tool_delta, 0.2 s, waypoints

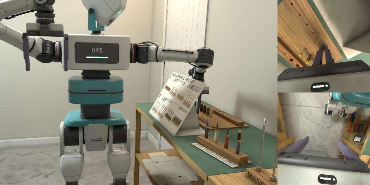R -347 135 1039, 0 100 0, 98 0 20, 128. L 367 449 1604, 0 100 0, -98 0 18, 11. Base. Camera 486, 1 21 98, 100 -3 0

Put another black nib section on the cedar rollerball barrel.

L500500476500500500489 B500500500
